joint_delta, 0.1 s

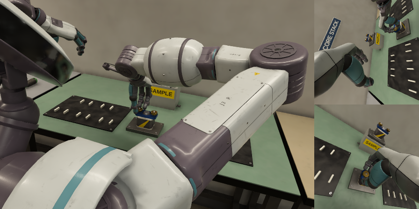R joints 151 32 -107 116 70 -78 93, 723 -8 959, 0 -1 -100, 99 -12 0, 31, tips 21 32 153, 33 84 154, 9 84 154. L joints 151 73 -85 125 78 -65 0, 685 298 1144, 50 27 -82, -65 75 -15, 68, tips 22 -14 154, 30 -102 155, 6 -102 155. Torso joints 287. Base. Camera -98 -341 1412, 86 27 -44, 34 -94 9

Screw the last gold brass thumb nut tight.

R483555511505512634271501t500500500i500500500m500500500 L499500499501499501501501t500500500i500500500m500499500 T501 B500500500
